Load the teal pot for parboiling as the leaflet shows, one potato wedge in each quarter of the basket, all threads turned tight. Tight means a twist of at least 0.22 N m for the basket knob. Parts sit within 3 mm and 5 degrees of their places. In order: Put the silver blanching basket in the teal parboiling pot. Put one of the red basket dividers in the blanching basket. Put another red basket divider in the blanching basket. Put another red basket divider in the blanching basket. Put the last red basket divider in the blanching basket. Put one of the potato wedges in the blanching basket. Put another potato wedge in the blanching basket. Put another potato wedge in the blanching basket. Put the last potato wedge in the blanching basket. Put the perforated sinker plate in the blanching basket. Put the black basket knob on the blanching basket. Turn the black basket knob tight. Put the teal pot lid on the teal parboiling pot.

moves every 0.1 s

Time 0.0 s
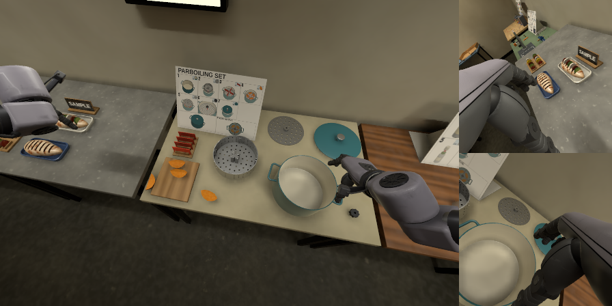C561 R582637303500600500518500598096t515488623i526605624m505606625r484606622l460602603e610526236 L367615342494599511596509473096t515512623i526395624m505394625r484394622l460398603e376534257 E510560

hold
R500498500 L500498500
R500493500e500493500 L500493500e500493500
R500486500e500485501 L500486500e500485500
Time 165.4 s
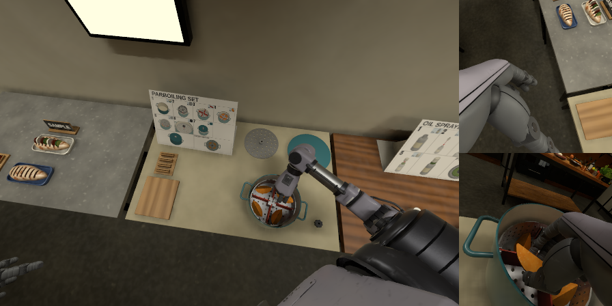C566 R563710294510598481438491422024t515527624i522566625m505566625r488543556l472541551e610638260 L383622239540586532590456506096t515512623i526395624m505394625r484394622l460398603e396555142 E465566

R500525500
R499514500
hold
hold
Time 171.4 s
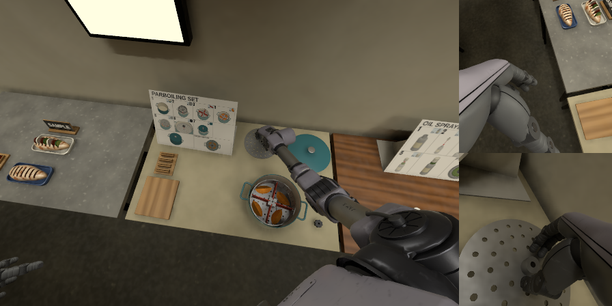C566 R545728373500600500449500586039t515520624i523574625m505574625r489540566l473538559e573646281 L383622239540586532590456506096t515512623i526395624m505394625r484394622l460398603e396555142 E465566

Rm500495500
Rt500504500i500495500m500495500
Rt500504500i500495500m500495500
Ri500495500m500495500
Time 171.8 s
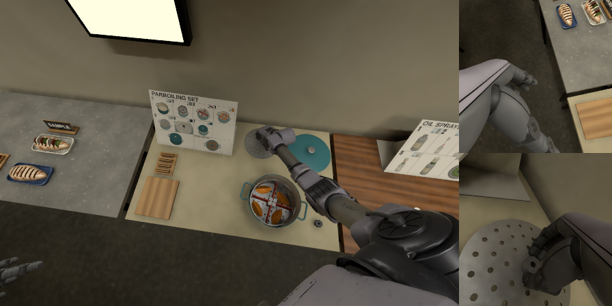C566 R545728373500600500449500586027t515526624i522568625m505568625r489540566l473538559e574646281 L383622239540586532590456506096t515512623i526395624m505394625r484394622l460398603e396555142 E465566

Rt500499500i499495500m500495500
Ri499495500m500495500
Ri499494500m500495500
Ri500499500m500495500
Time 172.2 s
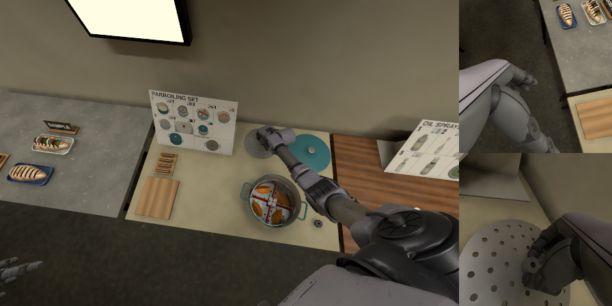C566 R545728373500600500449500586022t515525624i522562626m505561626r489540566l473538559e574646281 L383622239540586532590456506096t515512623i526395624m505394625r484394622l460398603e396555142 E465566

Rm500494500
Rt501505499i500496499m500498499
Rt501514497i499491498m500495497r500500498l500500499
Rt502522494i499488496m500492495r500500497l500500497
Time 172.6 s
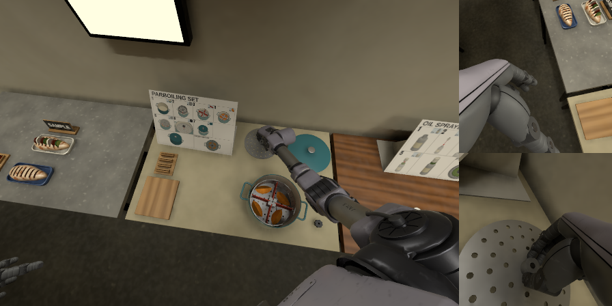C566 R545728373500600500449500586019t515526624i522560626m505559625r489540565l473538559e574646281 L383622239540586532590456506096t515512623i526395624m505394625r484394622l460398603e396555142 E465566

R500499500r500500497
R500490500t502516496i499491497m500493497r500500497l500500498
R500478500r500500497l500500498
R498465499500499500500m500494497r500500497l500500498
